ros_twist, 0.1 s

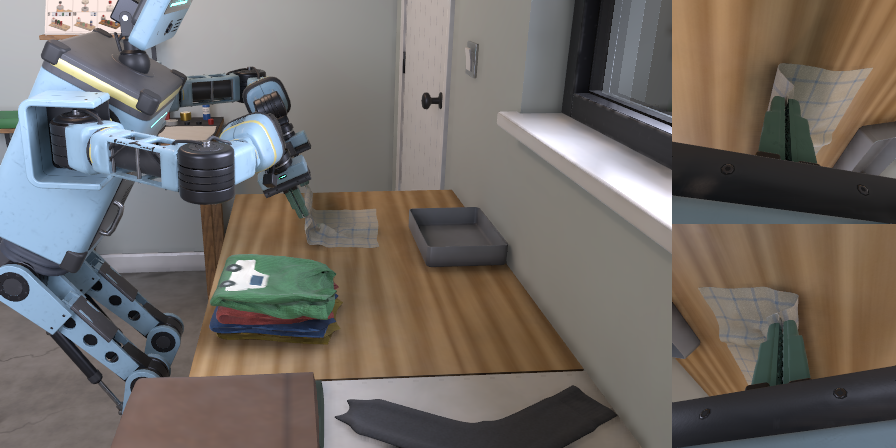R 506 -112 88, 39 12 -91, -92 -1 -39, 2. L 505 126 88, 39 -10 -91, 92 2 39, 2. Base. Camera 543 -1530 602, 3 93 -36, 100 -3 0

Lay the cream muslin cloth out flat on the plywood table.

right_twist: {linear: {x: -0.045, y: 0.005, z: -0.056}, angular: {x: -0.04, y: 0.08, z: -0.07}}
right_gripper: {position: 0.004}
left_twist: {linear: {x: -0.049, y: 0.001, z: -0.052}, angular: {x: -0.04, y: 0.07, z: -0.02}}
left_gripper: {position: 0.002}
cmd_vel: {linear: {x: 0.000, y: 0.000}, angular: {z: 0.00}}
